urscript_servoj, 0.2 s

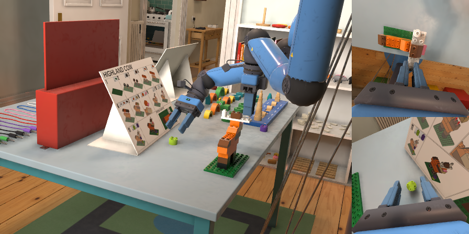R joints 0 17 54 48 -66 87, 552 -63 63, 19 68 -71, 96 -27 0, 52. L joints -51 -4 113 0 -109 -126, 284 -39 180, 0 0 -100, 5 -100 0, 15. Torso joints 773. Base. Camera -66 1207 520, 42 -86 -29, -89 -46 7
servoj([-0.0037, 0.2967, 0.9409, 0.8395, -1.1462, 1.5200]) # right
rq_move(115) # right
servoj([-0.8949, -0.0629, 1.9730, -0.0005, -1.9097, -2.1959]) # left
rq_move(216) # left
set_torso([0.773])
set_base([0.000, 0.000, 0.0000])

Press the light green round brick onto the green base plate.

servoj([-0.8963, -0.0652, 1.9686, -0.0005, -1.9040, -2.1945]) # left
rq_move(255) # left
set_base([0.000, 0.000, 0.0001])
